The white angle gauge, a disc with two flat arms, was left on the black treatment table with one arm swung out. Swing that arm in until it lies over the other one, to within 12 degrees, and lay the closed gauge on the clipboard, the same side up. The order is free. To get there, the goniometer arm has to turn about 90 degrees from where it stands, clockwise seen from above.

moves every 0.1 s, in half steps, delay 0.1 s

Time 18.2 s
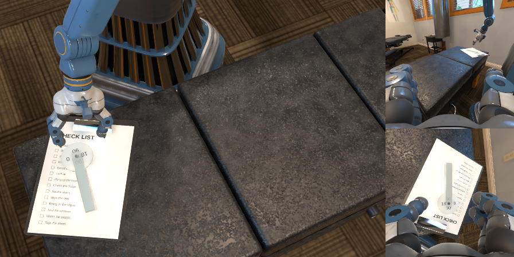C561 R440739385493583445407475474070t500453615i515546616m485546617e478625420 L570719511463507407407497536114t500572616i515429617m485429617e561652595

R501486515484500503500
R500496506
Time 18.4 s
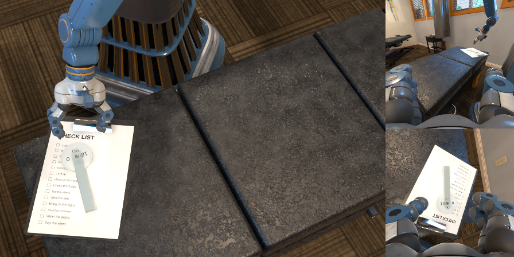C561 R440737386492579439407472475070t500453615i515546616m485546617e481626420 L570719511463507407407497536114t500572616i515429617m485429617e561652595

hold
hold
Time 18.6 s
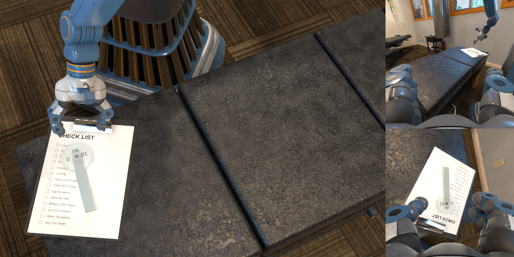C561 R440737387492579439407472475070t500453615i515546616m485546617e481626420 L570719511463507407407497536114t500572616i515429617m485429617e561652595

hold
hold
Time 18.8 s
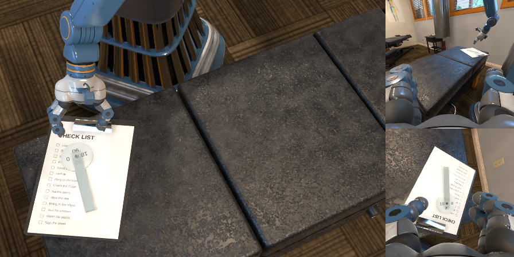C561 R440737387492579439407472475070t500453615i515546616m485546617e481626420 L570719511463507407407497536114t500572616i515429617m485429617e561652595

hold
hold
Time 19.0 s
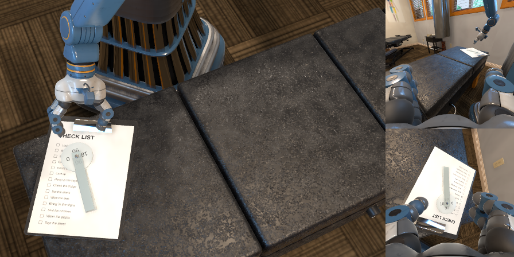C561 R440737387492579439407472475070t500453615i515546616m485546617e481626420 L570719511463507407407497536114t500572616i515429617m485429617e561652595

hold
hold
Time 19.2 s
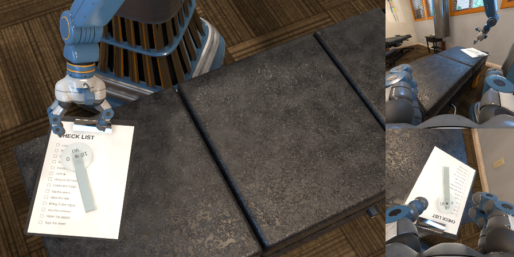C561 R440737387492579439407472475070t500453615i515546616m485546617e481626420 L570719511463507407407497536114t500572616i515429617m485429617e561652595

done
